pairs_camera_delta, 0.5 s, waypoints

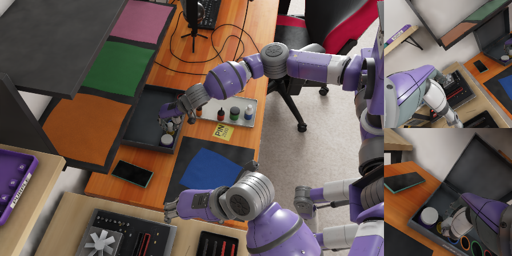R -85 -3 1304, 1 57 82, -97 -18 13, 15, tips 15 31 124, 23 60 125, 5 61 125, -10 43 55. L 9 204 792, 1 57 82, 97 18 -14, 96, tips 15 12 123, 21 -106 124, 4 -106 125, -13 -107 122. Base. Camera 1128, -1 -57 -82

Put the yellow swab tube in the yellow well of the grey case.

R: position x=+0 y=+1 z=+2 grip=-14 thumb thumb_x=+1 thumb_y=+0 thumb_z=+0 index index_x=+0 index_y=-1 index_z=+0 middle middle_x=+0 middle_y=-1 middle_z=+0 ring ring_x=+0 ring_y=+0 ring_z=+0 | base forward=+0 left=+0 turn_left=+0.0
